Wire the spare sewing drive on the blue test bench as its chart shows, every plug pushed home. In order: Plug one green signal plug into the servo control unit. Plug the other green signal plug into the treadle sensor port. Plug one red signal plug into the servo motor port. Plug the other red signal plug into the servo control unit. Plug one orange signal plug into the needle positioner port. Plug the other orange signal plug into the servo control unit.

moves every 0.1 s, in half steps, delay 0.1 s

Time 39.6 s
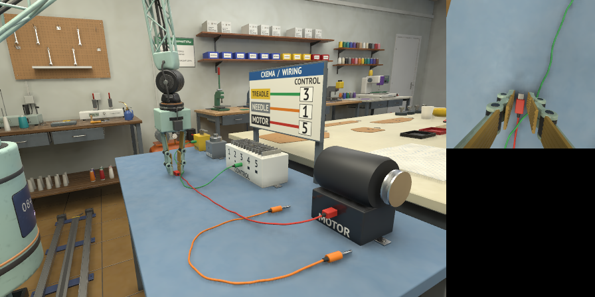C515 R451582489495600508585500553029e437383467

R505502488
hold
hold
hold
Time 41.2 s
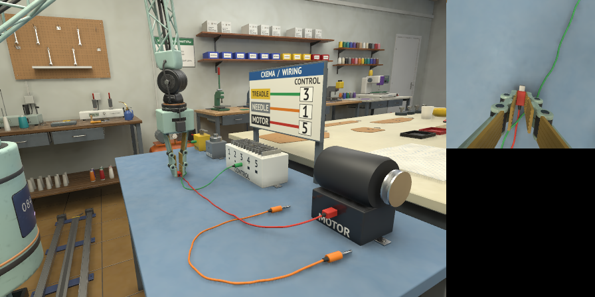C515 R454583483496600508586499552017e439383464

hold
R507488504
R514476506498504501500
R516468506499518502500
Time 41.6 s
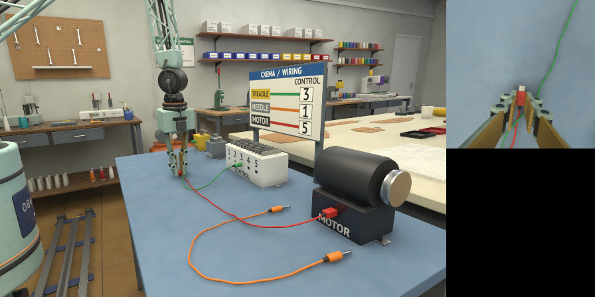C515 R455582484496600508586499552017e439382463

R518468505500532500500
R516470500500538500500
R519474495499538498500
R520478490500538500500
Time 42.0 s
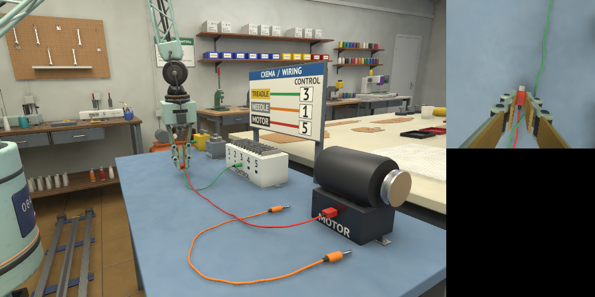C515 R458576485497600508594500535017e436377460

R520480488500538500500
R521482486500538500500
R520484484500538500500
R520484482499538498500
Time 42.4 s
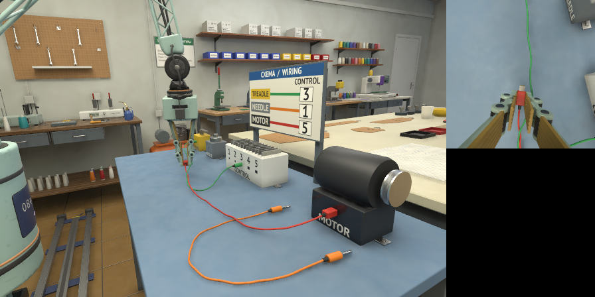C515 R462571482499600509600500508017e435374456

R519484480499538498500
R519486480499538498500
R519488480498538501500
R519488480498536501500
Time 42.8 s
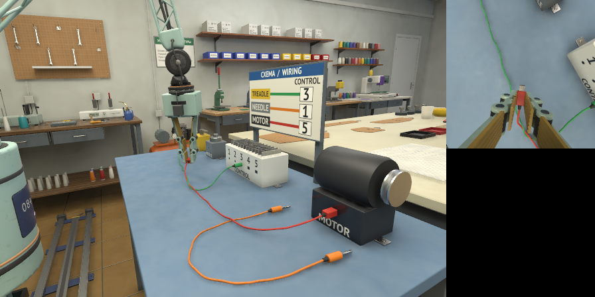C515 R467568478502600509597500477017e434371451

R519488478498538501500
R519488478499538498500
R519488478499538498500
R519488478500538500500
